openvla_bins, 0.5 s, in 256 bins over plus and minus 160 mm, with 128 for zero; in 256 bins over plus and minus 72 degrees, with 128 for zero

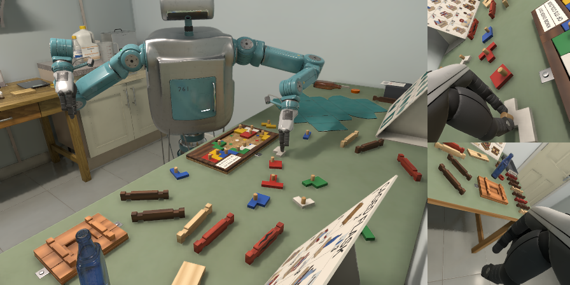R -476 -100 1009, 3 90 43, 20 42 -89, 12, tips 15 28 125, 15 65 126, 7 43 74. L 255 16 1105, 3 90 44, 22 -43 88, 2, tips 15 -34 125, 16 -57 126, 6 -44 72. Base. Camera 1310, -3 -90 -43

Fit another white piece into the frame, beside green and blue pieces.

128 128 128 128 128 128 32 128 128 128 128 128 128 128 128 128 122 101 117 128 138 133 0 128 128 128 128 128 128 128 128 126 128 128 128
